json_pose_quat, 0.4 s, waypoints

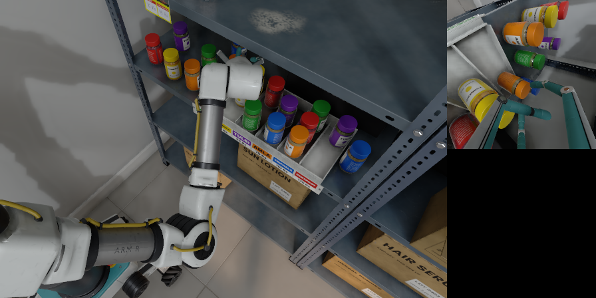R 757 -94 907, 59 55 -59, 59 20 78, 83, tips 0 54 154, 25 14 200, -53 30 200. Base. Camera 183 -520 1573, 40 33 -85, 63 -77 0
{"arm": {"position": [0.757, -0.094, 0.907], "rotation": [0.125, 0.460, 0.763, 0.436], "gripper": 0.083, "thumb": [0.000, 0.054, 0.154], "index": [0.025, 0.014, 0.200], "middle": [-0.053, 0.030, 0.200]}, "base": [0.000, 0.000, 0.000]}

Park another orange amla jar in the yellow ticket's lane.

{"arm": {"position": [0.768, -0.077, 0.907], "rotation": [0.113, 0.441, 0.775, 0.439], "gripper": 0.082, "middle": [-0.052, 0.030, 0.200]}}
